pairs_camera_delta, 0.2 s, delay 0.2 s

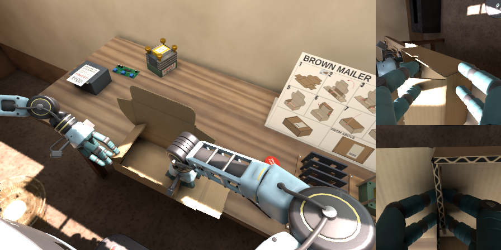R -14 177 685, -3 53 85, -90 -38 21, 0, tips 18 -3 126, 19 11 126, -19 6 125, -19 -7 125. L -245 99 636, 68 67 31, -59 24 77, 50, tips 18 33 131, 19 -33 131, -19 -33 131, -19 34 131. Base. Camera 1512, 5 -59 -81

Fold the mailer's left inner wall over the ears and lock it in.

R: position x=+0 y=+8 z=+9 rotation rx=+0.2 ry=+0.3 rz=+0.0 thumb thumb_x=+0 thumb_y=+11 thumb_z=-5 index index_x=+0 index_y=-15 index_z=-6 middle middle_x=+0 middle_y=-14 middle_z=-8 ring ring_x=+0 ring_y=+15 ring_z=-8 | L: position x=+15 y=+25 z=+23 rotation rx=+14.9 ry=-23.3 rz=+18.0 grip=+1 thumb thumb_x=+0 thumb_y=+0 thumb_z=+0 index index_x=+0 index_y=+0 index_z=+0 middle middle_x=+0 middle_y=-3 middle_z=+0 ring ring_x=+0 ring_y=+0 ring_z=+0 | base forward=+0 left=+0 turn_left=+0.0
